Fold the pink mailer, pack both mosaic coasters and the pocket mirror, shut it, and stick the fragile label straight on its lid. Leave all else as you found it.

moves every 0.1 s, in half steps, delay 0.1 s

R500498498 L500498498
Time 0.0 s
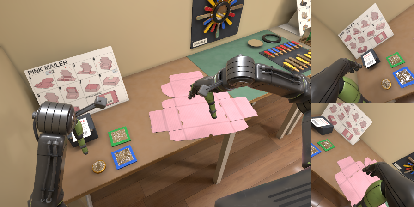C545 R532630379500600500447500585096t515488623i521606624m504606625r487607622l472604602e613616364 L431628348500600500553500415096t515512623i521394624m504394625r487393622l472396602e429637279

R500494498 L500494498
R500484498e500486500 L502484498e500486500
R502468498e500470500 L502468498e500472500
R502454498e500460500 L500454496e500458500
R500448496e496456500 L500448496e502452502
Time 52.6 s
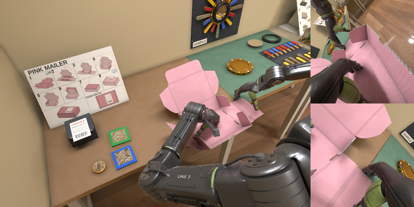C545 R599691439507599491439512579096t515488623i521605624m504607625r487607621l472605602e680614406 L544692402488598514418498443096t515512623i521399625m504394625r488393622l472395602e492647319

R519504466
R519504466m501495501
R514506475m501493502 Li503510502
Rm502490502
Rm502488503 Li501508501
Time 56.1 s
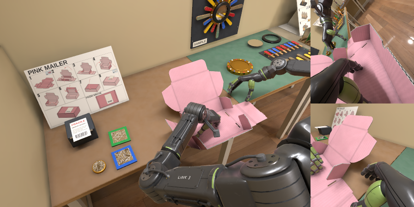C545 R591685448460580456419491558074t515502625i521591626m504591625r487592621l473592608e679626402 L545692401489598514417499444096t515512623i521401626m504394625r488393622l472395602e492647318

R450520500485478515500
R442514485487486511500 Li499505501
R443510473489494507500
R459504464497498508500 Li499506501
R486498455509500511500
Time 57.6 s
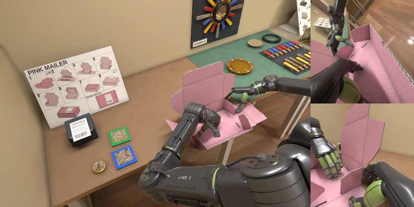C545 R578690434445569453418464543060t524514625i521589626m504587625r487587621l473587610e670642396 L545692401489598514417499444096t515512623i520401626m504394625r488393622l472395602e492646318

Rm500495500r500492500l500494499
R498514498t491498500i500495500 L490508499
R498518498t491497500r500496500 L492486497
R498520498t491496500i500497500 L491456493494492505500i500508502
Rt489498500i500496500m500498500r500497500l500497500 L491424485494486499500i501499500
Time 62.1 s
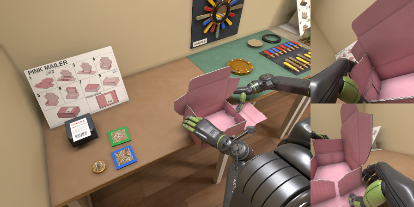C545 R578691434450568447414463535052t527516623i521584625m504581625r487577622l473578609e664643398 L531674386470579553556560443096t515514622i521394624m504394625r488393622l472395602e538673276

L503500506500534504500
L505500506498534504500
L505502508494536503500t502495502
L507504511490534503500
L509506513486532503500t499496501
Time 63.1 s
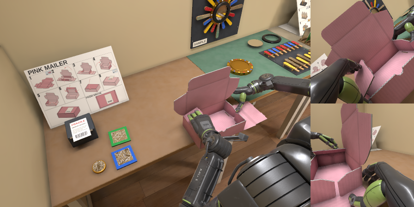C545 R578691434450568447414464535052t527516623i520584625m504581625r487577622l473578609e664643398 L535678391491591541514542410096t516512623i521395624m504394625r488393622l472395602e505663283

L503518514465504513500t499497501i502496498e498498572
L503516510467500513500i502496498e510502569
L503512506465498511500t499496501e512500567
L502504500462500505500i500497499e508494568
L501498494460504498500i499498499
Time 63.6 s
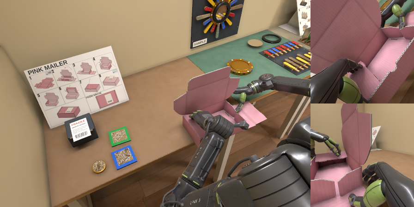C545 R578691434450568447414464535052t527516623i520584625m504581625r487577622l473578609e664643398 L536680392482598512510514401096t515512623i523396625m503392625r488393622l472395602e504662302

L501494488457506492500m501503501e491478559
L501490484459506488500t500502500i499500500e491476553
L498490482463506487500t500503499m500504501
L499492484471506489500t500503499m500504501r500504501
L499496490483502493500r500506502
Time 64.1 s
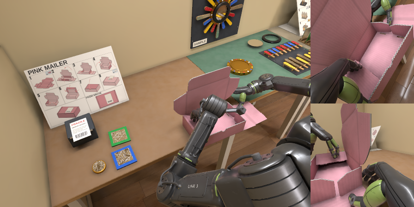C545 R578691434450568447414464535052t528516623i521584625m504581625r487577622l473578609e664643398 L537677389490598481503481402096t515511623i521395625m504394625r488389620l472395602e503658316

Lm500501500r500507502
Lm500499500
Lm500498499r499506502
L498504496498500498500t500492501i500504501m500504499r499509501l500503502
L488504499500516496500i500505501m500504499r499508501
L476504504503534490500i500506501m500505500l501503502
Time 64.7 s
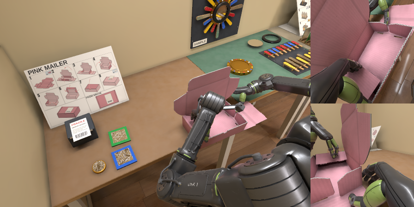C545 R578691434450568447414464535052t528516623i521584625m504581625r487577622l473578609e664643398 L537677388491597477501477403096t515511623i521396625m504395625r488392621l472396602e503657318

L468504507505544488500t500496501i500505500m500506500r500506500l501504502
L467504509505548488500i500505500m500506501r499505500
L471504511507552489500i500504500m500506501r499505500
L475508512507556489500i500504500m500505500r499506500l500502501
L479510514509560491500i500504500m499505500r500506500
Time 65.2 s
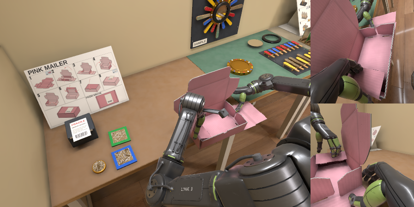C545 R578691434450568447414464535052t528516623i521584625m504581625r487577622l473578609e664643398 L531677391492599485460483410083t515503625i521405626m505405626r488403621l473401605e495653313

L481510514511562491500t500506499i500504500m499505500r500505500l500502501
L487508513509554489500i500504500m499505500r500506500l500502501
L491508513509546489500i500504500m500505500r500506500l500503501
L493510515509544489500i500504500m500505500r500505500l500504502
L495510512507542489500i500504500m500505500r500505500
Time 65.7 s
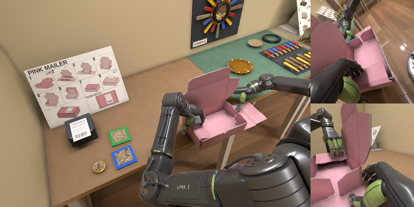C545 R577691434450568447414464535052t528516623i521584625m504581625r487577622l473578609e664643398 L527679395497600497419496441081t515508624i521411626m504413625r488412621l473404607e492649314

L505508510504534496500i500504500m500505500r500505500l500508502
L514508505500524502500i500505500m500505500r500505500l500509502
L514510501498518504500i500505500m500499501r500505500l500507501
L508512501500514502500i500505500r500505500l500505500
L502514502502512502500i500505500r500505500l500504500
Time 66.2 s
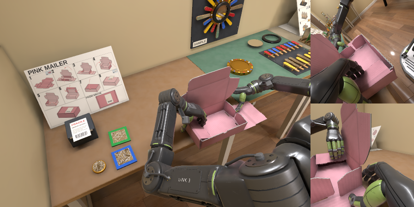C545 R577691434450568447414464535052t528516623i521584625m504581625r487577622l473578609e664643398 L529682398500600500406500466075t515508624i521418626m504419625r488420621l472415610e494648321

L498516502504510504500t500495501i500502500m500502500r500502500l500505500
L496516504504506504500t500492502i500502500m500504499
L496516504505502506500t500492502i500502500r500501500l500503500
L494514503505500508500t500494501m500503500l500502500
L494512501505500508500
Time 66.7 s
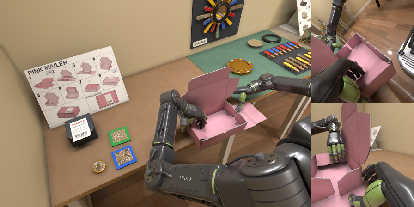C545 R577691434450568447414464535052t528516623i521584625m504581625r487577622l473578609e664643398 L529686399497600503404498473066t515502626i521421625m504420625r488423621l472421609e495648322

L492510501505500508500m500501500
L492510501505500508500t500499500i500503500m500501500r500501500l500501500
L492510501505500508500
L492510501505500508500m500501500r500501500l500501500
L494508499t500499500r500501500l500501500
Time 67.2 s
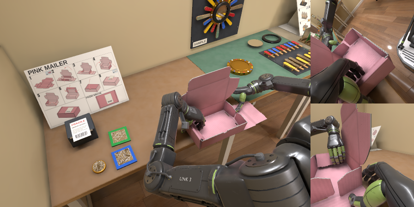C545 R578691434450568447414464535052t528516623i521584625m504581625r487577622l473578609e664643398 L527689400491599507404493473061t515498626i521422625m504422625r488425621l472423609e495648321

L496504496502500502500
L496502496502500500500m500501500
L494500499502500496500t500498500i500503500r500501500l500501500
L492498499503500490500t500497500i500504500m500501500
L492498497507502483500t500497500m500501500
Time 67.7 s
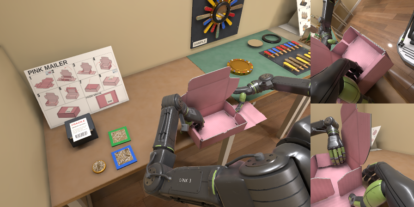C545 R578691434450568447414464535052t528516623i521584625m504581625r487577622l473578609e664643398 L526690400490599509404493473059t515497626i521422626m504423625r488426621l472424609e494649320

L491498495506502479500t500501499i499504499l500501500
L490496495506502477500t500501499r500501500
L490496497506502477500i500505499m500501500l500501500
L492496497506502479500t500499500i500505500m500502500r500502500l500502500
L494496497505502484500t500497500i500507500
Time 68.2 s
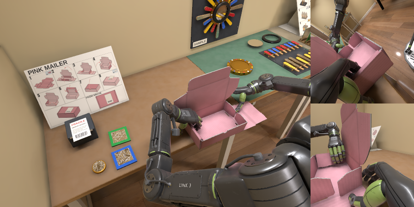C545 R577691434450568447414464535052t528516623i521584625m504581625r487577622l473578609e664643398 L525690400508599515404512475057t516495625i521422625m504424625r488427621l472425609e494650316

L494498497505502488500t500495500i500508499m500503499r500502500l500502500
L496498498503502492500t500494500i500508499r500502500l500502500
Lt500493500i500509499m500504500r500503500l500503500
L498496498t500492499i500510499m500505500r500504500l500504500
Lt500491499i500512499m500506500r500505500l500505500
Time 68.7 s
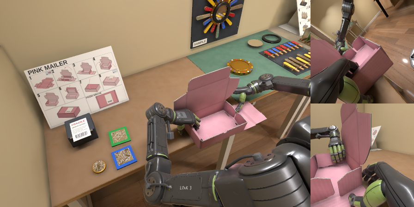C545 R577691434450568447414464535052t528516623i521584625m504581625r487577622l473578609e664643398 L524690400518597517405522477047t516489625i521426625m504427624r488430621l472428609e495651315

Lt500487498i499516498m500510499r500509500l500509500
Lt500487497i499517497m500510499r500509500l500509500
Lt501487497i499517497m500511499r500509500l501509500
Lt501489497i500516496m500510499r500508500l501507500
Lt501491498i500516496m500509499r500507500l500506500
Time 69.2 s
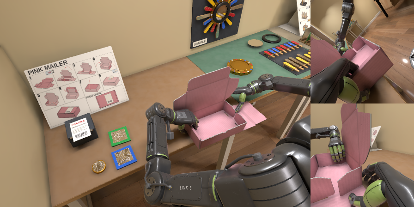C545 R577691434450568447414463535051t528517623i521585625m504581625r487577622l473578609e664643398 L524690399518597517405522477018t516472622i521438625m504439624r488441622l472440610e495651315

Lt500493498i500509499m500507501r500501500l500505500
R502512496 Li500509499m501509500r500500499
Lm501509500
Li499509498m501511497
Li498511497m501511495
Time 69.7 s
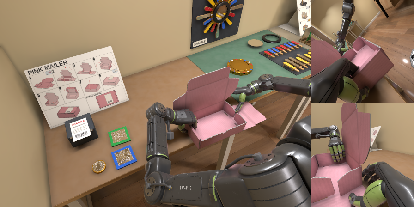C545 R577691434450568447414463535051t528517623i521585625m504581625r487577622l473578609e664643398 L524689399519597518405522477011t516469622i522442627m504445627r488445621l472447610e495651315

Lt500492498m500508494
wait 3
L496500498
hold
hold
L494500499502500496500t499493500i500510497m501504498r500508501l500504500
L494500497505500490500t501477493i499519492m501509495
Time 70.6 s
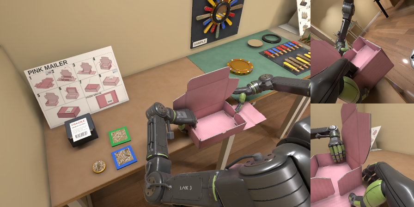C545 R577691434450568447414463535051t528517623i521585625m504581625r487577622l473578609e664643398 L524689399519597517405522477011t516470622i521443627m504445626r488445621l472447610e495651315

L494500497505498488500t504462483i498527487m501514493r501508498
L494500497505498490500t505458478i497529485m501515492r502509495l502504498
L494500499503500492500t505458478i497529485m501515492r502510495l503505498
Li497527487r501508496
Li497524488m501510495r501505497
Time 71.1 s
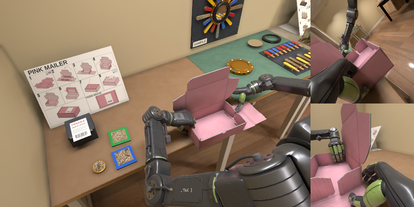C545 R577691434450568447414463535051t528517623i521585625m504581625r487577622l473578609e664643398 L524689399527594521407531478003t516467623i522448625m504449625r488451622l472449610e496653314

L498498500502498498500m503509495r501506497
hold
hold
R502516496 L500500498510496503500t504463481i498522489m502508495
R502520496 L500500498519494510500t503469487i498518492m501506497r501505498
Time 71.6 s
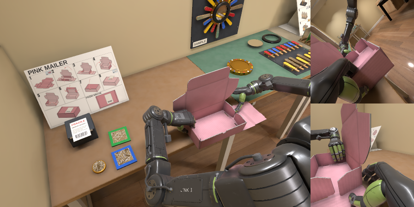C545 R577691434450568447414463535051t528517623i521585625m504581625r487577622l473578609e664643398 L524689399525595520407530478003t516467623i521448626m503450625r487451622l472450610e495652314

L502500496526492516500t501476491i499514494m501504498
L504502498528488520500t501481493i499512495m500504498
L504504498530488521500t500484495i499511496m501504498
L504504498530488523500t499485496i498509497m500503499l504504498
L504504498530488523500t499487496i499508497
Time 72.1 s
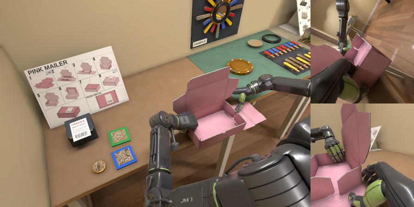C545 R577691434450568447414463534051t529518623i521585625m504581625r488577621l473578609e663643398 L524690399507591540405518476003t517466623i521447626m504448626r487449623l471449610e495655303

L504504498530488523500t499488497i499507498m500502499
L502506500528490520500i500506498l503503499
L502508500524492516500t499489497
L500512500521494510500i500505498l502502499
L500518500519498508500l501502499
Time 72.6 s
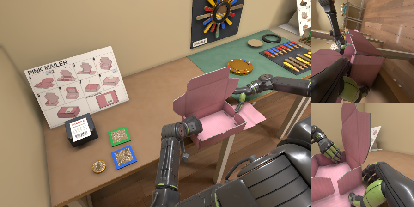C545 R577691434450568447414463534051t529518623i521585625m504581625r487577621l473578609e663643398 L524690399486579560405505470004t517468624i521448626m504448626r487450623l473449610e497658292

L500524500519500506500t499489497m500501499
L500528498516500505500i499504499
Lt499490497i499507497m500503498r501504498l500501499
L498530498
R500520496 L498530500508502503500
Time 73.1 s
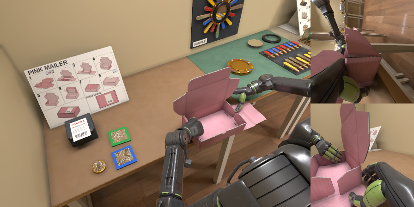C545 R577691434450568447414463534050t529519623i521586625m504581625r487577622l473578609e663643398 L524691399482571568405505469005t516468624i521449626m504448625r487450623l473449610e499659288

Ll500501500
hold
hold
L497538492512502505500
L497546488
L497548488511502507500
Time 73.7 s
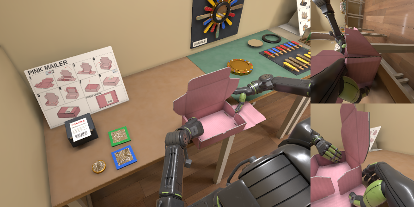C545 R577691434450568447414463534050t529519623i521586625m504581625r487577622l473578609e663643398 L524691399482571568405506469005t516469624i521449625m504449625r487449623l472449610e499659288

L497548488
hold
hold
hold
L499522494506502503500t500495499i500503499m500501499r501502499
L500502498500500500500t500501500i500501500m500501500r500501500l500501500
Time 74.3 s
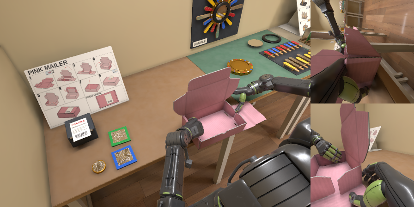C545 R578691434450568447414463534049t529520623i521587625m504581625r487577621l473578609e663643398 L524691399480571567406505468005t515468624i521448625m504448625r487449623l472448610e499660288

L502492500494500497500t500503500i500498500m500498500r500498500l500498500
L502486500485500493500t500504500i500496500m500496500r500495500l500497500
L500480498477498492500t500510500i500483500m500489499r500485499l500483500
L500474498473498490500t500511501i500479499m500482500r500480499l500479500
L502472498473498490500t500506500i500485499m500485500r501484499l501487499e494490541
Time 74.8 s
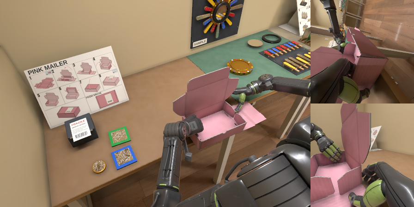C545 R577691434450568447414463534050t529518623i521585625m504581625r488576621l473578609e664643398 L524688398484583553406504465021t515475624i521438626m504441625r487439623l472439610e497658293

L502474500473498492500t499500500i500495499r501492499l501492499
L502484500484498495500t500498500l500497499
hold
L500498498
L500498500500500500500
hold
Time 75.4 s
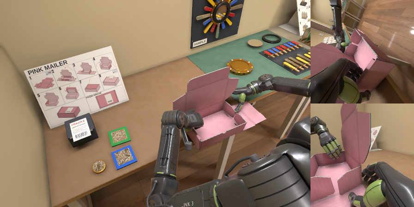C545 R577691434450568447414463534050t529518623i521585625m504581625r488576621l473578609e663643398 L525684397487591540407503464034t515478624i521428625m504428625r488428621l472426609e495656301

R500498500500500500500
hold
hold
hold
hold
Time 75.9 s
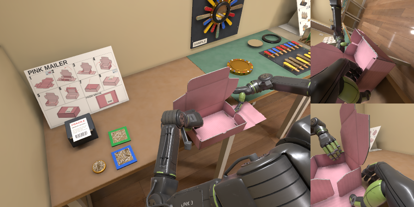C545 R577690434450568446414464535051t525516624i521584626m504581625r487576621l473578609e664643398 L525685398488591540407503464034t515478624i521428625m504428625r488428621l472426609e495656301

R502498498500500500500
hold
hold
R502502500
R500498498500500500500
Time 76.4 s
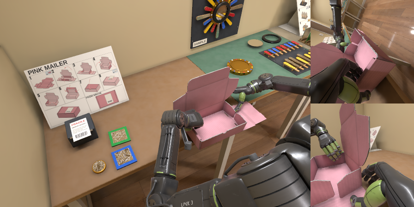C545 R577690434449567446414464535052t522515624i521583626m504581625r487576621l473578609e664643398 L525684398487591540407503464034t515478624i521428625m504428625r488428621l472426609e495656301

hold
L500498498
hold
Ri500499500 Lt500504500i500496500m500496500r500496500l500496500
Rt494493501i500503501m500504501r500505501l499505500 L502492498490500497500t500511500i500489500m500489500r500490500l501492500
Rt494483501i500511501m500515501r500517502l499514499 L502484496477498492500r500490500
R506502503504500498500t495477500i500521499m500523500r500523501l499524494 L503470492469496489500l500495500
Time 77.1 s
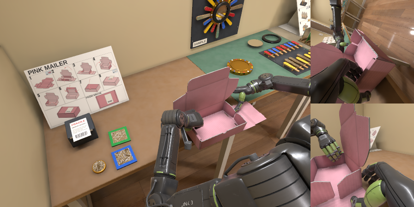C545 R576689434449567446414464536054t520514624i521584626m504581626r487577622l473579609e665643398 L525684397488592537407503464042t515482624i521424625m504424625r488424622l473423609e495656302

R513506509506500495500t495475498i500516499m500521499r500524499l500518494 L507460485467496489500l499496500
R529494513501510486500t492473495i500511498 L516450478473496492500
R545476514494524476500t489475492l500504498 L526446478480496496500
R565460504489532471500t489480492l500501500 L544454494482494498500l500499500
R579454487487532467500t497497499l500501500 L558472515480490498500
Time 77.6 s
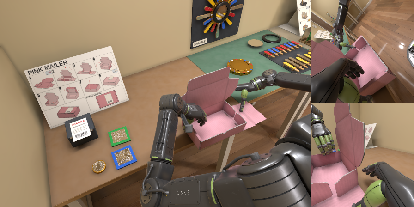C545 R581687437452572450414472543096t516486622i521604625m504606625r487606622l472602603e672638399 L528674393495599513408501460056t515489624i521418625m504417625r488417621l472416609e493651311

R593456468489530465500t501505503r500501500l500501499 L561496527482488500500
R600456453489528465500t503508504e604396471 L555518529486490499500
R601462435489522467500 L536542521492494499500
R593470421490514473500t501503501 L515564509496496498500
R587476416490508481500 L502574500
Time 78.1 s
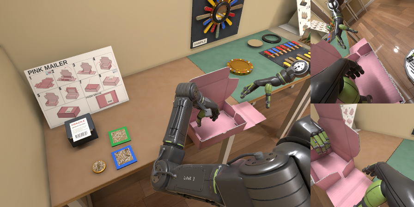C545 R607677427462580454426503567096t515486622i521604625m504606625r487607622l472602604e700614392 L542675398496600498412495453056t515489624i521418625m504417625r488417621l472415609e500652323

R581484422491506485500 L500574496
R573504437487508493500 L500560498
R560526454484510505500 L500542498
R546548472483512516500 L500528500
R535562489484514524500 L498524498
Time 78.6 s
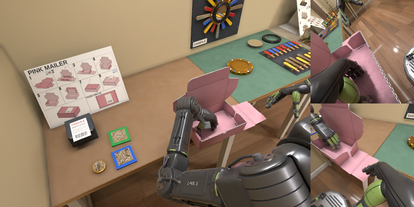C545 R627676409465578449433517572096t515487623i521604625m504606625r487607622l472601604e714601377 L543692398496600497412496452056t515489624i521418625m504418625r488417621l472415609e503656320

R528570496482514526500 L496530496i500498501m500498501
R516556501488512521500 L495530494
R504536502493510515500e497538494 L493530495m500495502
R498524502495508510500e503540484 Li499495502
R500524498495508509500e504544478 Lt500499500i499494502m500494502
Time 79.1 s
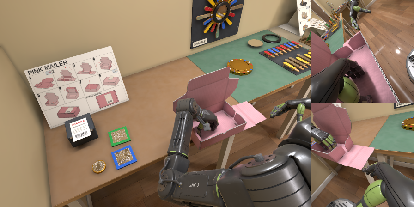C545 R633690408445564445438513577096t515487623i521604625m504606625r487607622l472601604e713607377 L543692399499600499412499452053t515489624i521421624m504421624r488417621l472415609e504657319

R500524498495508509500e502542478 Lm500493502
R494524501497508508500e498538482 L493530495495500509500i499493501m500493502
R473528494501510508500e494546482 Li499492501m500493502
R453526490503510506500e494550478 L495532494
R453510490502508502500e496536480 Li499492501m500493502
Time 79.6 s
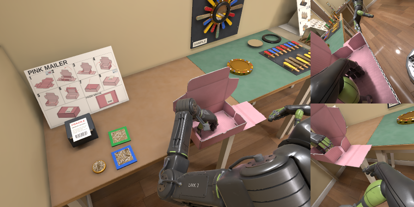C545 R631697407436557448443510581096t515487623i521604625m504606625r487607622l472602604e712619372 L543692399499600500412499452053t515489624i521421625m504420625r488417621l472415609e504656319

R463488495504504500500e501510490 Li499491501m500492502
R478458502503496494500e508474503
R485432507503488488500i500502499e510450517 Li499490500
R481418516505474484500i501503499 Lm500492501
R476418522504464478500 Li498490500
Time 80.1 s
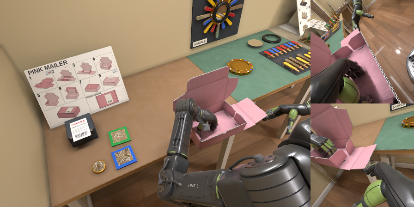C545 R623690406439561450443510581096t515487623i520603625m504606625r487607622l472602604e713618371 L543692399499600500412499452054t515488624i521420626m504419625r488417621l472415609e504656319

R468418527506462473500i501505498 Lt500501500i498489500m499491501
R462426523509464471500
R461440518510472475500i501503499
R467456513511482483500 Lm500492502
R479476508505492491500i501505498 Lt500502500i499488500
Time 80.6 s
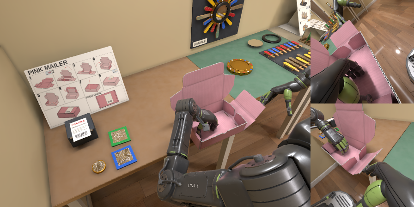C545 R616671410472575440424520561096t515487623i521604625m504606625r487607622l472602604e708615381 L543692398499600500412499452054t515488624i521419625m504417625r488417621l472415609e504656319

R492492505502498498500 Lm500493502
hold
R498500502
Lt500503500i499487500
hold
R496500504i501503499 Lm500494502
R495502507 Li499486500
